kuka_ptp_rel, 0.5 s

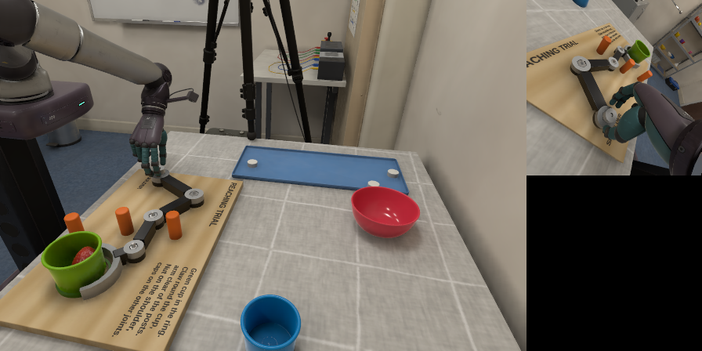R joints 41 70 67 116 84 -95 -23, 444 -41 69, -1 0 -100, 9 -100 0, 44, tips 15 17 124, 24 75 125, 6 77 125, -10 41 66, -21 39 60. Torso joints 645. Base. Camera 844 -728 498, -14 84 -52, 98 17 1

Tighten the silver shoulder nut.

GRIP(32.4)
SET_thumb({thumb_x 0.0, thumb_y 6.5, thumb_z -0.6})
SET_index({index_x 0.0, index_y -3.9, index_z -0.5})
SET_middle({middle_x 0.0, middle_y -5.8, middle_z -0.6})
SET_ring({ring_x 0.0, ring_y 0.0, ring_z -1.0})
SET_little({little_x -0.1, little_y 0.0, little_z -1.1})
